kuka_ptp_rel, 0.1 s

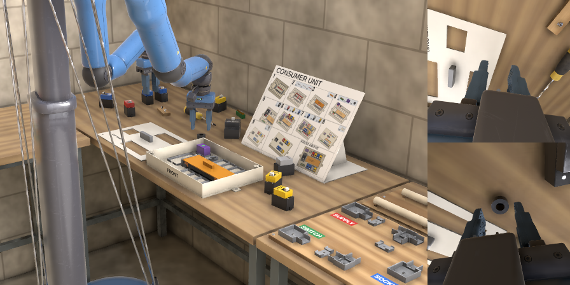R joints -47 30 54 0 -84 -8, 438 170 53, -1 1 -100, 82 -58 -1, 46. L joints 34 -5 118 0 -113 72, 336 392 142, 0 0 -100, 96 29 0, 33. Torso joints 775. Base. Camera -533 -1914 850, 41 84 -35, 90 -44 0

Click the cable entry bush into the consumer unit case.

R: PTP_REL {A1 0.00, A2 0.53, A3 -2.43, A4 0.00, A5 1.88, A6 -0.02}
L: PTP_REL {A1 0.02, A2 0.03, A3 -0.06, A4 0.01, A5 0.01, A6 -0.02}
